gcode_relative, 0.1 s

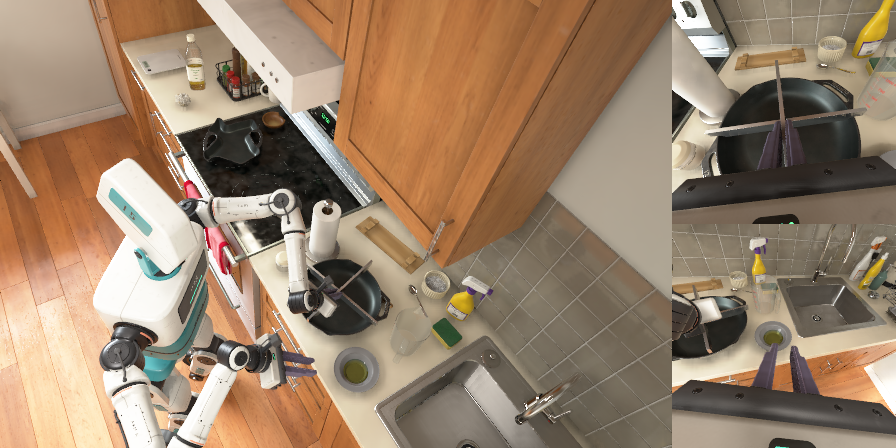R 514 -135 229, 71 28 -64, 37 -93 0, 23. L 551 180 107, 39 60 -70, 84 -54 0, 7. Base. Camera 524 -616 1473, -1 62 -78, 98 16 11

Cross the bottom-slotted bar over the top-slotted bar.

T2 G91 G1 X0.2 Y-0.7 Z-2.5 A0.0 B0.0 C0.0 S0.0
